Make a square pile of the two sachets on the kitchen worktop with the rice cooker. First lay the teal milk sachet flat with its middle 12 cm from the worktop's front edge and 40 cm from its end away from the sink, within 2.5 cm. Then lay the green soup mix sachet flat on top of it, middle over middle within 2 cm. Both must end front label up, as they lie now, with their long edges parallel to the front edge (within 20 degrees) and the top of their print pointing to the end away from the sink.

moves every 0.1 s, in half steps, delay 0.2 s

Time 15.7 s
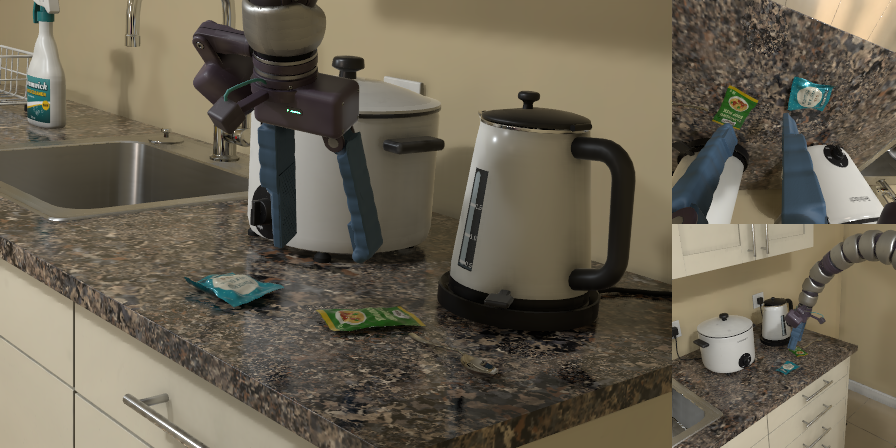C514 R496579540507595530411492546082e455465489

R529498493498536499500
R530498491498536499500
R530500491498536499500
R529502493498536499500
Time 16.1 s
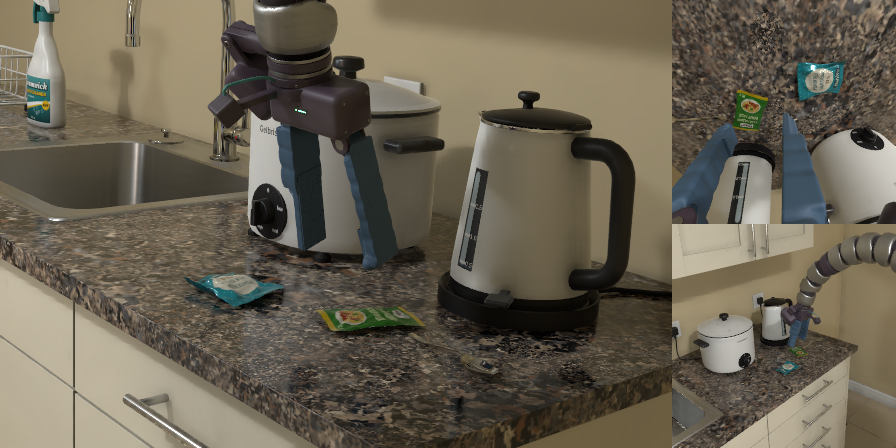C514 R503579539514596525428492569082e455466491

R528502494498536499500
R528502494498538499500
R523510493498536499500
R515512491498528499500
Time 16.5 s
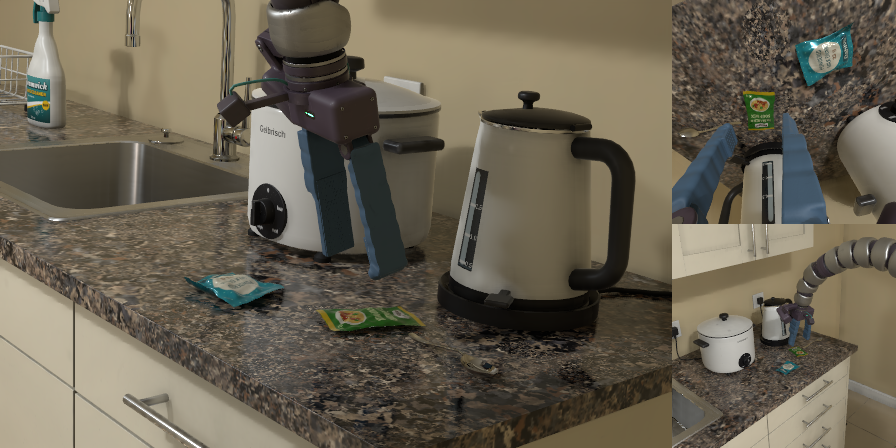C514 R511580537520596518453493588082e455471494

R508502496
hold
hold
R503510500496500507500
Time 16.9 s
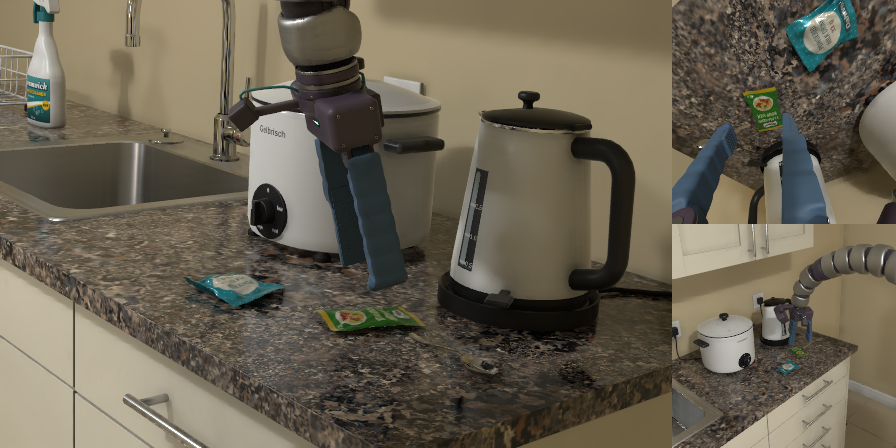C514 R514583536522597514468494594082e456474496

R506524502495500516500e532568505
R503536503493498518500
R502530501497498513500
R496524502498498512500
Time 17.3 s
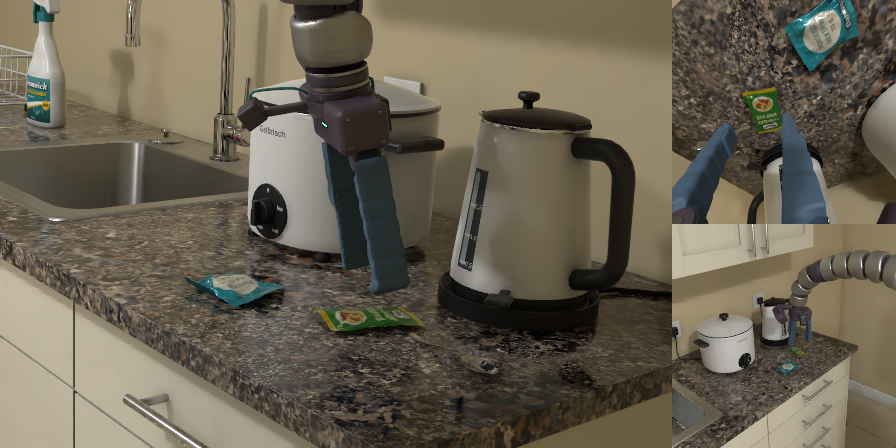C514 R515586537515598511468494595082e460485498

R495516496499498507500
R494512495499498504500e511562486
R495502496500500503500e505540491
Re502524494
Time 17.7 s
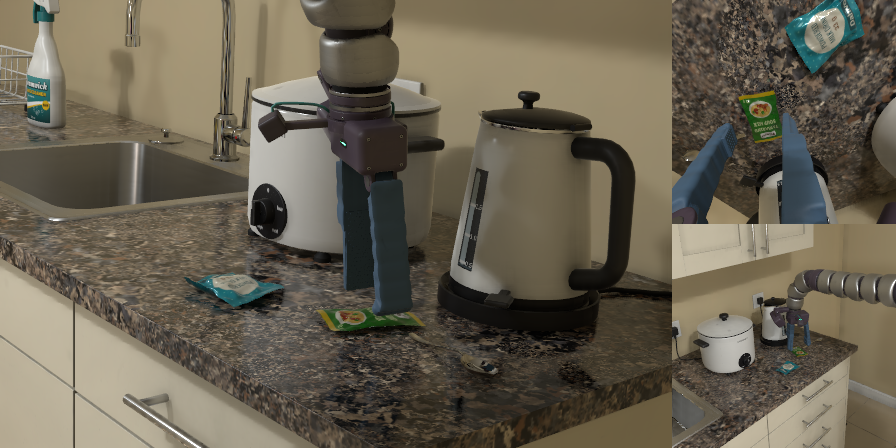C514 R515591537508599509467494594082e462497498

R496496499
Re501510498
R497498497
hold
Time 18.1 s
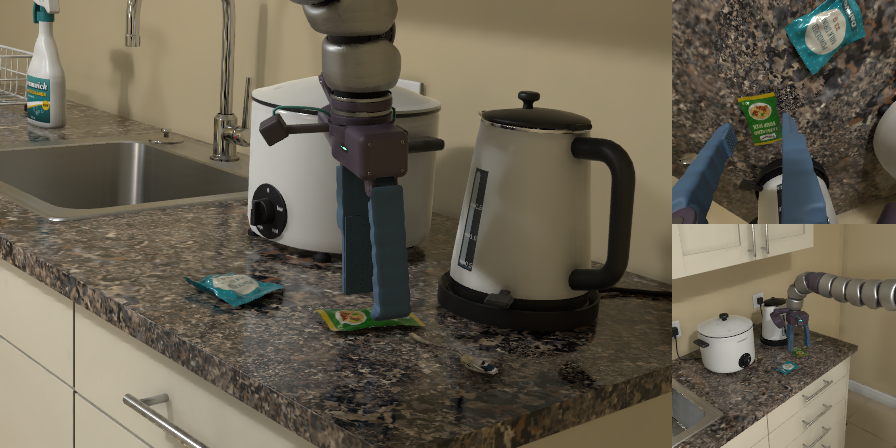C514 R515592537506599508468494594082e463502496

hold
R495508493
R494516492500498500500
R494516492
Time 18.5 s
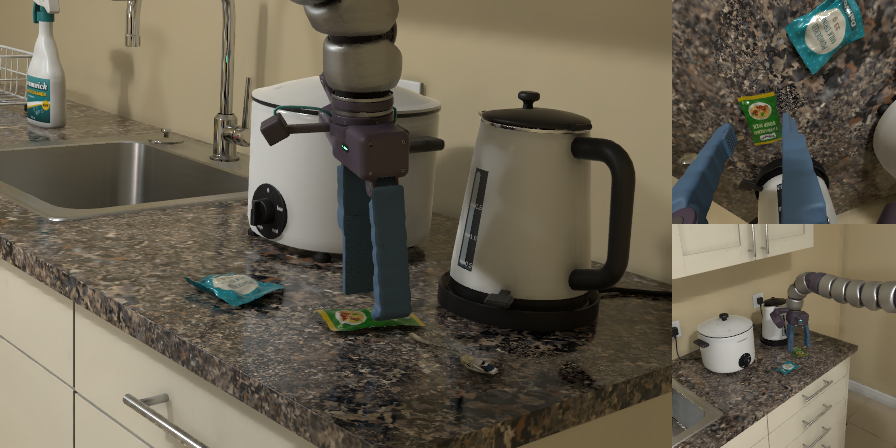C514 R515592537506599509468494594082e463502496

R495512493
R495508496
R497506497
R497502497
